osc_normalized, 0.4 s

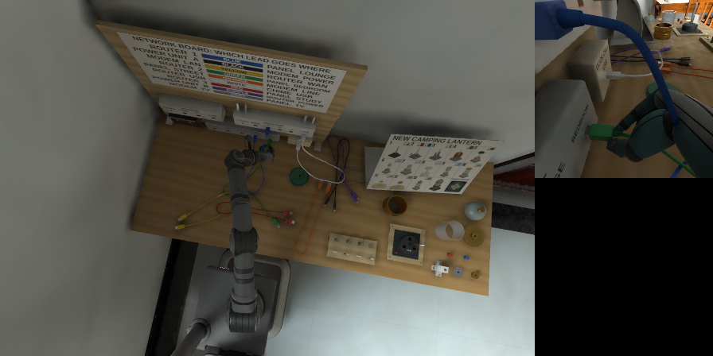R 700 29 74, 70 -4 -71, -24 -95 -19, 2, tips 12 26 104, 14 44 105, 5 37 57. Base. Camera 321 -19 1356, 19 2 -98, 18 -98 1

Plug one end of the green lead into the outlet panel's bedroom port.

[0.045, 0.014, 0.002, 0.000, 0.000, 0.000, 1.00, 0.004, 0.033, -0.009, 0.006, -0.033, -0.011, 0.000, 0.001, -0.010, 0.000, 0.000, 0.000]
